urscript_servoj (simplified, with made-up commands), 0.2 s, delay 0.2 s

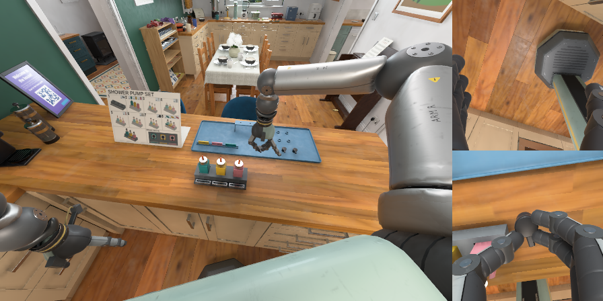R joints 112 38 -122 96 -74 14 -103, 553 -270 1080, -2 -6 -100, -38 -92 6, 8, tips 0 -13 143, 23 13 146, 0 12 146, -23 84 143. L joints 125 85 -134 143 -82 -6 -124, 299 361 1039, 0 0 -100, 0 -100 0, 126, tips 0 76 145, 23 -74 147, 0 -74 147, -23 -74 147. Torso joints 865. Base. Camera 131 -16 1589, 65 -14 -75, -22 -98 0
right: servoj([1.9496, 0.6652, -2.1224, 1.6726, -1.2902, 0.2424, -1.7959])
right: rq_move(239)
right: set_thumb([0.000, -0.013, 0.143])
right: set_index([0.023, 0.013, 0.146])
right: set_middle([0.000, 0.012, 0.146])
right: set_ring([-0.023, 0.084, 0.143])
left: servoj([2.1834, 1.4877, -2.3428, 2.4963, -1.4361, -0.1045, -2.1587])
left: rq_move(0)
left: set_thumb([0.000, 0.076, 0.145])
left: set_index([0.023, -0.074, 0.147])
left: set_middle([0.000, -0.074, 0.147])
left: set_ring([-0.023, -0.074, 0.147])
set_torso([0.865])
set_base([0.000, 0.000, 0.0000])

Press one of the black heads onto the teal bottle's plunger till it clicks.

right: servoj([2.0085, 0.4363, -2.0883, 1.6928, -1.2628, 0.3500, -1.5363])
right: rq_move(255)
right: set_thumb([0.000, 0.010, 0.130])
right: set_index([0.023, -0.009, 0.136])
right: set_middle([0.000, -0.006, 0.137])
right: set_ring([-0.023, 0.089, 0.140])
left: servoj([2.1848, 1.4891, -2.3418, 2.4972, -1.4375, -0.1032, -2.1587])
set_base([0.000, 0.000, 0.0002])
